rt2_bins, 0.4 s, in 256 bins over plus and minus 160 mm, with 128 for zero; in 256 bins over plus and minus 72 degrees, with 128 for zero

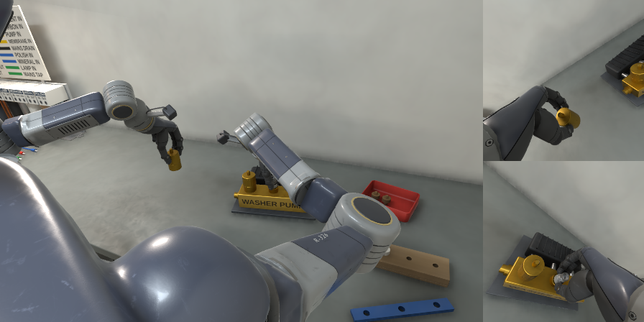R 619 25 92, 0 0 -100, 100 9 0, 15, tips 15 30 124, 24 61 125, 7 60 125, -10 43 56, -22 41 51. L 511 286 177, 0 0 -100, -97 -26 0, 30, tips 15 -25 124, 24 -70 125, 6 -70 125, -11 -43 56, -22 -42 51. Base. Camera -1 -334 594, 69 51 -51, 54 -84 -11

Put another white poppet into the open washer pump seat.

0 128 128 127 128 128 128 197 128 119 130 128 134 129 129 136 130 128 128 128 128 128 128 128 128 128 128 128 128 214 128 128 128 128 128 128 128 128 128 128 128 128 128 128 128 128 128 128
